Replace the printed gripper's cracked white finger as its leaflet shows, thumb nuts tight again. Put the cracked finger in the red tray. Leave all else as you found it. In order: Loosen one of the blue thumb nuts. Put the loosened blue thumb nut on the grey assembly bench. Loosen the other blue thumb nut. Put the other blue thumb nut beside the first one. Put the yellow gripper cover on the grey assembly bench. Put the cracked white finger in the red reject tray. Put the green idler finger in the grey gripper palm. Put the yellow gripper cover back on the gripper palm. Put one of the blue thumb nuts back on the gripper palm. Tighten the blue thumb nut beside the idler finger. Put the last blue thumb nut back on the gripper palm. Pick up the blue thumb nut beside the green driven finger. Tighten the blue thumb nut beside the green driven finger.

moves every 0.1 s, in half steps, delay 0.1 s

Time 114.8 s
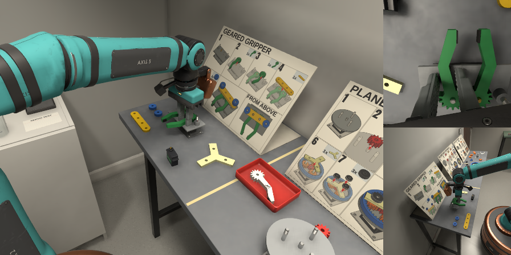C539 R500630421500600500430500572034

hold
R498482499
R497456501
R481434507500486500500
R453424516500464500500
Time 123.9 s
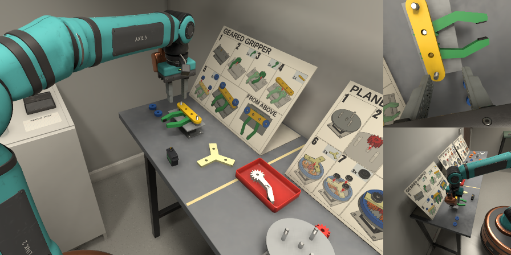C539 R488617440501600499416500446042

R406564557
R438584535
R466584518
R487560505
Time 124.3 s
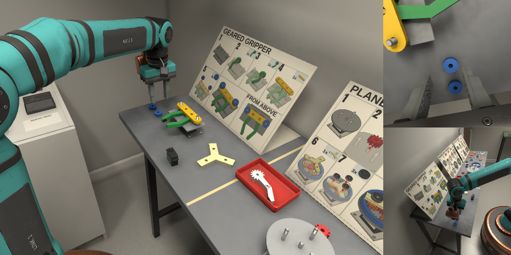C539 R476627448501600499416500446042

R496532499
R498510499502500501500
hold
hold
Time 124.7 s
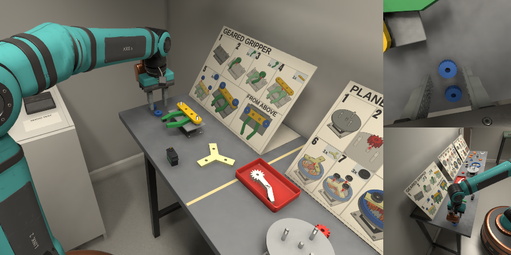C539 R475633449500600500416500446042

R498518499
R498538499
R497550498
R498546499
R498528499
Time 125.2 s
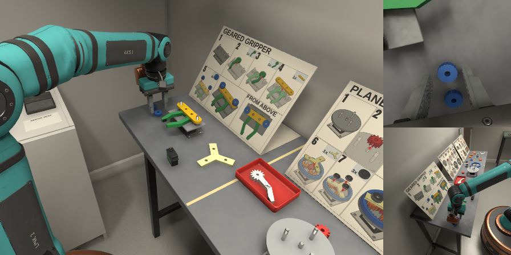C539 R475638449500600500416500446042

hold
R499502497
hold
hold
